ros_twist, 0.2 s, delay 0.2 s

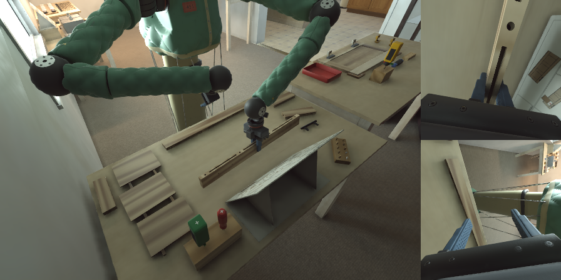R 472 -231 305, -75 1 -66, -66 -4 75, 80. L 692 -81 64, 15 1 -99, 99 3 15, 19. Base. Camera 1155 -610 782, -62 38 -69, 57 82 -7

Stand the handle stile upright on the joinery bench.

right_twist: {linear: {x: -0.125, y: -0.027, z: 0.095}, angular: {x: -0.06, y: 0.02, z: 0.03}}
right_gripper: {position: 0.080}
left_twist: {linear: {x: 0.017, y: 0.002, z: -0.022}, angular: {x: -0.01, y: 0.21, z: 0.00}}
left_gripper: {position: 0.001}
cmd_vel: {linear: {x: 0.000, y: 0.000}, angular: {z: 0.00}}
